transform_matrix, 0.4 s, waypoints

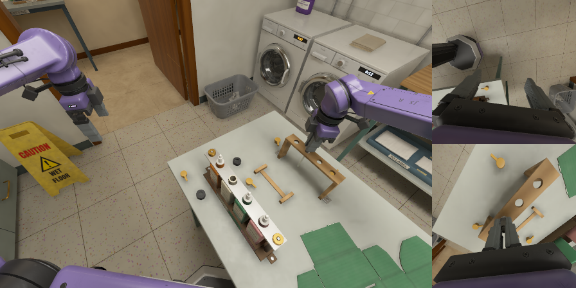R 553 -252 154, 0 0 -100, -100 -1 0, 11. L 465 401 256, 0 0 -100, 95 31 0, 93. Base. Camera 126 10 649, 62 8 -78, 13 -99 0
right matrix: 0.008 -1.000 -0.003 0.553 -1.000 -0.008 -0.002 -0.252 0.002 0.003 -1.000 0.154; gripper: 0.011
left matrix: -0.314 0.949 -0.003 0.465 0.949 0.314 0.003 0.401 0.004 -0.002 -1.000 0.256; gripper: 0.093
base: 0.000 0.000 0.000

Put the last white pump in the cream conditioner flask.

right matrix: 0.008 -1.000 -0.002 0.543 -1.000 -0.008 -0.010 -0.238 0.010 0.002 -1.000 0.325; gripper: 0.000
left matrix: -0.314 0.949 -0.002 0.465 0.949 0.314 0.003 0.402 0.004 -0.001 -1.000 0.256
